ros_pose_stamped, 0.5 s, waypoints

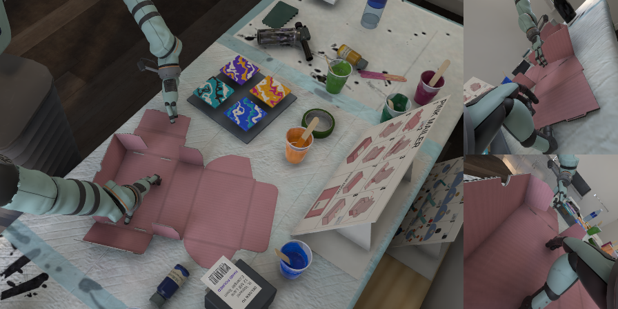R 489 -100 2, 0 1 -100, 21 98 1, 81, tips 13 -26 94, 17 103 95, 3 106 93. L 470 186 8, 11 -22 -97, -45 86 -25, 30, tips 12 -10 91, 13 -69 92, 5 -36 62. Base. Camera 818 -623 1089, -11 56 -82, 96 26 5
right_pose: {position: {x: 0.4892, y: -0.0997, z: 0.0019}, orientation: {x: 0.104, y: 0.995, z: 0.004, w: 0.002}}
right_gripper: {position: 0.0806}
right_thumb: {thumb_x: 0.0134, thumb_y: -0.0255, thumb_z: 0.0941}
right_index: {index_x: 0.0172, index_y: 0.1027, index_z: 0.0951}
right_middle: {middle_x: 0.0031, middle_y: 0.1063, middle_z: 0.0934}
left_pose: {position: {x: 0.4696, y: 0.1861, z: 0.0081}, orientation: {x: -0.238, y: 0.963, z: -0.122, w: 0.028}}
left_gripper: {position: 0.0296}
left_thumb: {thumb_x: 0.0123, thumb_y: -0.0104, thumb_z: 0.0907}
left_index: {index_x: 0.0130, index_y: -0.0690, index_z: 0.0918}
left_middle: {middle_x: 0.0053, middle_y: -0.0364, middle_z: 0.0623}
base: {forward: 0.0000, left: 0.0000, turn_left: 0.000}

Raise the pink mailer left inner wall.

right_pose: {position: {x: 0.4875, y: -0.0996, z: -0.0064}, orientation: {x: 0.101, y: 0.995, z: -0.003, w: -0.001}}
right_thumb: {thumb_x: 0.0131, thumb_y: -0.0219, thumb_z: 0.0965}
right_index: {index_x: 0.0176, index_y: 0.1011, index_z: 0.0961}
right_middle: {middle_x: 0.0035, middle_y: 0.1038, middle_z: 0.0955}
left_pose: {position: {x: 0.4709, y: 0.1844, z: 0.0000}, orientation: {x: -0.238, y: 0.963, z: -0.121, w: 0.028}}
left_gripper: {position: 0.0304}
left_thumb: {thumb_x: 0.0124, thumb_y: -0.0098, thumb_z: 0.0904}
left_index: {index_x: 0.0130, index_y: -0.0691, index_z: 0.0918}
left_middle: {middle_x: 0.0053, middle_y: -0.0364, middle_z: 0.0628}
